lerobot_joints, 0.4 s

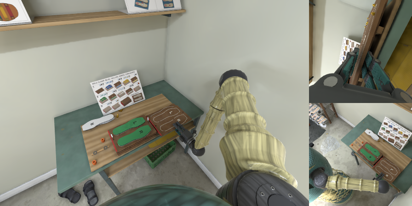R joints 91 47 4 110 -53 98 71, 604 -455 45, 99 10 0, 0 0 -100, 20. Torso joints 790. Base. Camera 126 -37 845, 67 -32 -67, -43 -90 0
{"j1.pos": 91.3, "j2.pos": 46.5, "j3.pos": 4.2, "j4.pos": 110.3, "j5.pos": -52.6, "j6.pos": 97.7, "j7.pos": 71.5, "grip.pos": 18, "t1.pos": 790.3, "forward.pos": 0.0, "left.pos": 0.0, "turn_left.pos": 0.0}

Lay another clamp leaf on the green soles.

{"j1.pos": 91.3, "j2.pos": 46.4, "j3.pos": 4.3, "j4.pos": 110.2, "j5.pos": -52.4, "j6.pos": 97.5, "j7.pos": 71.5, "grip.pos": 0, "t1.pos": 790.4, "forward.pos": 0.0, "left.pos": 0.0, "turn_left.pos": 0.0}
